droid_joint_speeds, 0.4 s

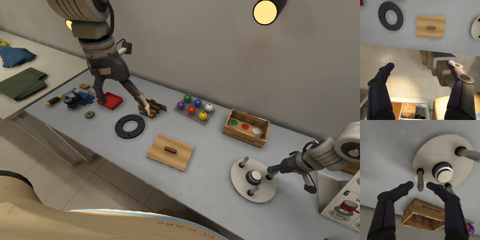R joints 87 33 -122 91 -48 -9 37, 428 -263 872, 16 7 -98, -35 94 1, 27, tips 0 -22 146, 0 22 147. L joints 133 41 -105 124 -84 34 -99, 312 268 1171, 0 0 -100, 1 -100 0, 117, tips 0 67 146, 0 -66 147. Torso joints 599. Base. Camera 89 25 1463, 60 21 -77, 33 -94 0

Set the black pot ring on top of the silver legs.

[0.41, 0.14, 0.11, 0.39, -0.35, 0.11, 0.24, 0.78, 0.000, 0.000, 0.000, 0.000, 0.000, 0.000, 0.01, 0.13, -0.76, -0.13, 0.42, -0.40, 0.28, 0.28, 0.000, -0.017, 0.001, 0.000, 0.031, 0.001, -0.001, 0.000, 0.000, 0.000]
